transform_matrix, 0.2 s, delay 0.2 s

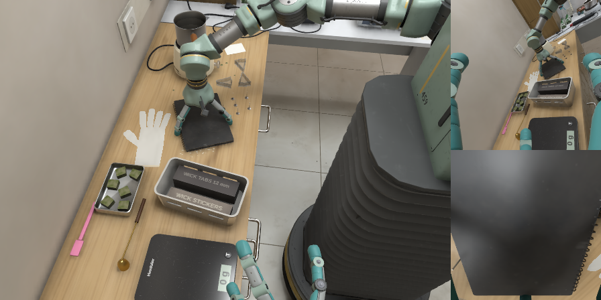R 634 -192 5, 0 0 -100, 99 -12 0, 142, tips 0 -97 136, 82 48 138, -82 47 138. L 415 363 326, 40 -91 -7, -91 -40 -10, 142, tips 0 82 147, 71 -41 147, -71 -41 147. Camera 448 533 836, 8 -59 -80, -99 -14 0
right matrix: 0.115 0.993 0.000 0.634 0.993 -0.115 0.004 -0.192 0.004 0.000 -1.000 0.005; gripper: 0.142; thumb: 0.000 -0.097 0.136; index: 0.082 0.048 0.138; middle: -0.082 0.047 0.138
left matrix: -0.068 -0.912 0.403 0.415 -0.106 -0.396 -0.912 0.363 0.992 -0.105 -0.070 0.326; gripper: 0.142; thumb: 0.000 0.082 0.147; index: 0.071 -0.041 0.147; middle: -0.071 -0.041 0.147

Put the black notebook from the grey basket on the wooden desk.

right matrix: 0.115 0.993 -0.003 0.634 0.993 -0.115 0.005 -0.191 0.005 -0.004 -1.000 0.009; thumb: 0.000 -0.079 0.144; index: 0.059 0.033 0.148; middle: -0.057 0.033 0.149
left matrix: -0.069 -0.912 0.404 0.415 -0.107 -0.396 -0.912 0.363 0.992 -0.106 -0.070 0.326
